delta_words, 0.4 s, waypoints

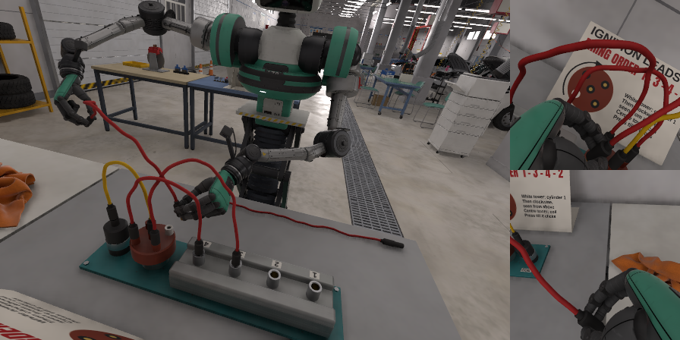R -491 286 745, 58 81 -5, -42 25 -87, 13, tips 16 34 123, 23 62 125, 6 61 125, -11 43 55, -22 42 51. L -128 365 450, -86 45 -26, -29 1 96, 12, tips 14 -35 123, 23 -61 125, 9 -62 124, -10 -43 56, -22 -42 51. Base. Camera 523, 6 48 88, 99 -11 0

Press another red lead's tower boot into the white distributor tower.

R right 0 tipaway 0 close 13t501526488i499488496m500486494r500500500l500500500 L left 2 down 1 away 1 close 12t505463480i498517493m496520490r500500500l500500500 B500500500
